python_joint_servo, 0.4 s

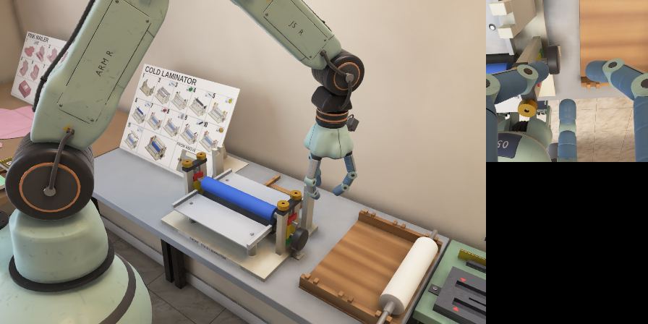R joints 32 22 104 6 48 87, 400 -252 182, 1 1 -100, -55 -84 -1, 39, tips 0 -27 147, 24 14 147, -24 14 146. Torso joints 279. Base. Camera -254 -571 644, 67 55 -49, 63 -77 0
arm.servo_j([0.561, 0.380, 1.808, 0.107, 0.840, 1.526])
arm.gripper.move(0.039)
arm.move_thumb(0.000, -0.027, 0.147)
arm.move_index(0.024, 0.014, 0.147)
arm.move_middle(-0.024, 0.014, 0.146)
torso.move(0.279)
base.move(0.000, 0.000, 0.000)

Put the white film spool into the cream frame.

arm.servo_j([0.693, 0.593, 1.538, 0.110, 0.909, 1.109])
